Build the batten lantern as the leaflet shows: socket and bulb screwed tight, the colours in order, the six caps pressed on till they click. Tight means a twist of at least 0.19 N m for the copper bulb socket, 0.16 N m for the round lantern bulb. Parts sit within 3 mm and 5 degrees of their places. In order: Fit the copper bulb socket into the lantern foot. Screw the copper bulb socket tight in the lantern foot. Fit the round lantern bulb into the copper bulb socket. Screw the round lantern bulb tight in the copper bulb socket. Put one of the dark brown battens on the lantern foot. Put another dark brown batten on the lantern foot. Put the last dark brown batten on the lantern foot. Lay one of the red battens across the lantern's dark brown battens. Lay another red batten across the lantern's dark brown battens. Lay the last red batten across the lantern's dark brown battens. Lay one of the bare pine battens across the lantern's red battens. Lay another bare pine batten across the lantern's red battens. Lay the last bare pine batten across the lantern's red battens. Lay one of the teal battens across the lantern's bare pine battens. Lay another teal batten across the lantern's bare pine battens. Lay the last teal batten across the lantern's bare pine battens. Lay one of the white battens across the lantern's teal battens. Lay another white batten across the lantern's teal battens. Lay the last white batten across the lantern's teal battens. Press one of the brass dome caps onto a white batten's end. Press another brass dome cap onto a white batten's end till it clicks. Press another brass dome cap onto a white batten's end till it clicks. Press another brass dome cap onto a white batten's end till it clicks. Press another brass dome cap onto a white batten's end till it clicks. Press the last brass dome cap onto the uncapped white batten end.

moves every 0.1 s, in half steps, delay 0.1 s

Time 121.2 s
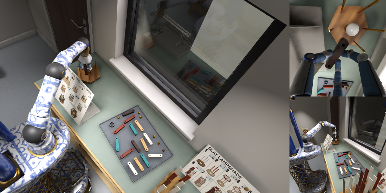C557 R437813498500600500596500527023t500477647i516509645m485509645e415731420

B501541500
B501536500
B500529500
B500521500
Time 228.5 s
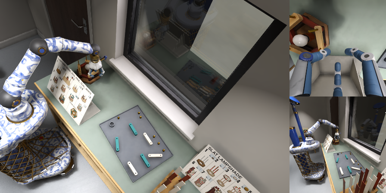C557 R458816483500600500530500405044t500470646i526515647m474515646e389722451

R551520383500460500500
R551522385499460498500
R549524385499460498500
R549522385500460500500
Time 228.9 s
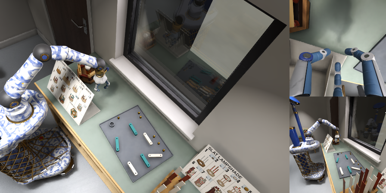C557 R468821458500600500558500418044t500470646i526515647m474515646e398719440

R549522385500460500500
R549524385498460499500
R549522385499460498500
R551522383501460498500
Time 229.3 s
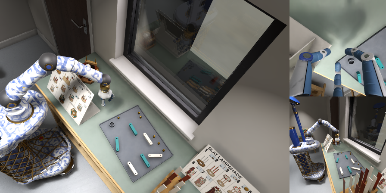C557 R479826432499600500580501440044t500470646i526515647m474515646e407721427

R549522383500460500500
R549524385498460499500
R549524385499460498500
R549522385499460498500
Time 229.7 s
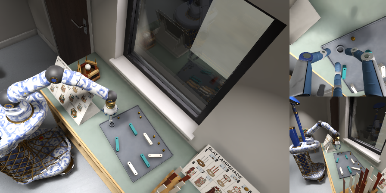C557 R490831406499600500594501467044t500470646i526515647m474515646e417728413

R549522383501460498500
R549524385501460498500
R547526390499462498500
R543530400499464498500
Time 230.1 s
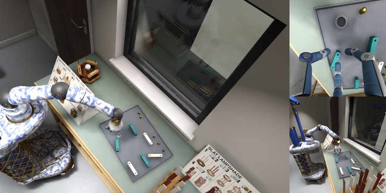C557 R500836380499600501600501497044t500470646i526515647m474515646e426741397

R531534428499474498500
R515536465499488498500
R504526491499496498500
R502512499
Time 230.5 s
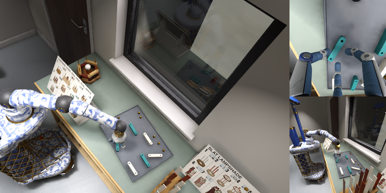C557 R505844367500600500599500513044t500470646i526515647m474515646e430756386

R501502498500500500500
R500500500
hold
R499506504t500505500i495497500m504497500
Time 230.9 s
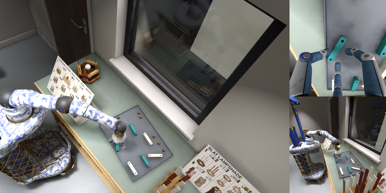C557 R506844367500600500599500513044t500470646i526515647m474515646e430758386

R498518506t500510500i491495500m509495500
R498530506t500502500i496498499m503498499
R499532504500498500500t500505498i492495497m508496497
R500526500t500503500i497498500m503498500
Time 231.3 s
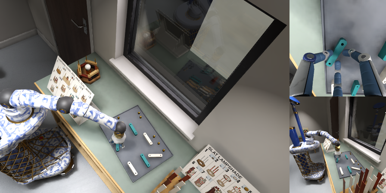C557 R505849368500600500599500514031t500476646i520512646m480512646e431759387

R500516500t500502500i498499500m501499500
R500506500t500504499i496497498m503497499
Rt500505498
Rt500506498i495496498m505496498
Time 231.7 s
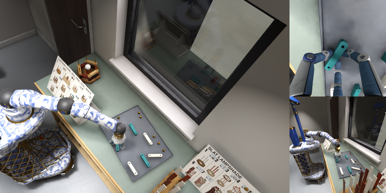C557 R505852368500600500599500514025t500477646i516510645m483510645e431762386

Rt500506498i498496499
Rm502497499
hold
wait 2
R500496500i500495499m500496499
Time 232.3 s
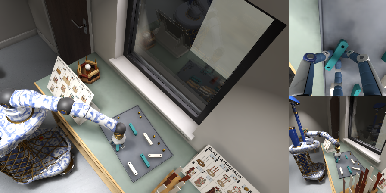C557 R505852368500600500599500514022t500478646i514510645m485510645e431762386

R500490500
R500478500i497497499m502497499
R498460506500498500500
R497440518500490500500
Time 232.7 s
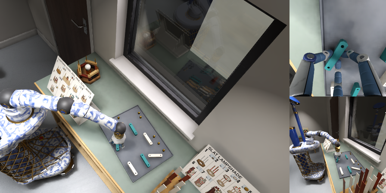C557 R505850368500600500599500514022t500477646i514509645m485510645e431760386

R498438549500472500500
R498454588500450500500
R495468612498436499500
R491472622500432500500
